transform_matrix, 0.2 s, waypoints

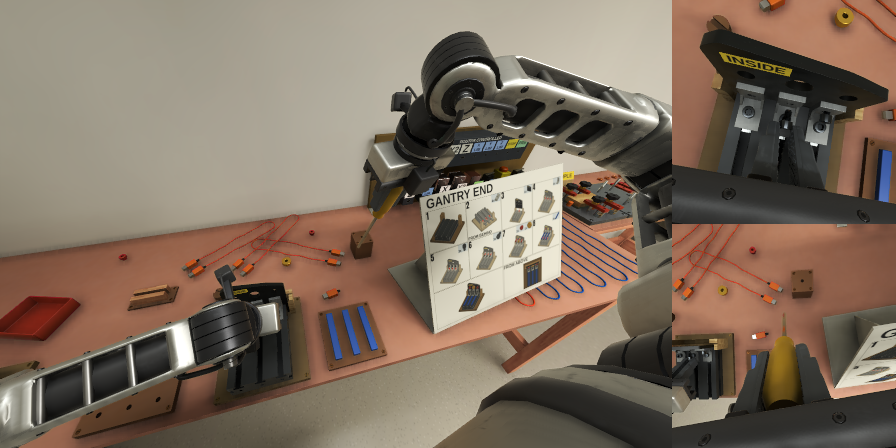R 386 -250 309, 37 0 -93, 0 -100 0, 25. L 396 22 77, 50 -9 -86, -18 -98 0, 11. Base. Camera 118 -35 536, 70 -31 -64, -41 -91 0
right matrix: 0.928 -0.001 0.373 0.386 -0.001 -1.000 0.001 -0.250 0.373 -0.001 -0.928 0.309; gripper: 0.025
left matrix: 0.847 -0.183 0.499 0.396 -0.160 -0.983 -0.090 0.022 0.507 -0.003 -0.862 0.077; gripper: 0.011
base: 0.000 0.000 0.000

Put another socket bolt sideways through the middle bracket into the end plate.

right matrix: 0.928 0.000 0.374 0.387 -0.001 -1.000 0.001 -0.250 0.374 -0.001 -0.928 0.310; gripper: 0.015
left matrix: 0.848 -0.180 0.498 0.402 -0.154 -0.984 -0.092 0.022 0.506 0.001 -0.862 0.078; gripper: 0.009
